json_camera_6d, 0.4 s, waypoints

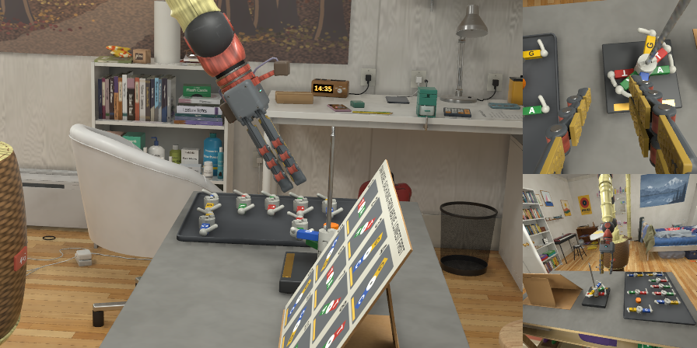R 51 -2 1514, 51 85 13, -13 22 -97, 45. Camera 527, 3 -97 -24
{"arm": {"position": [0.051, -0.002, 1.514], "rotation": [0.853, -0.473, -0.222, -0.130, 0.220, -0.967], "gripper": 0.045}}

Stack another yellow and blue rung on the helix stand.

{"arm": {"position": [0.077, -0.026, 1.606], "rotation": [0.806, -0.574, 0.145, 0.330, 0.233, -0.915], "gripper": 0.045}}
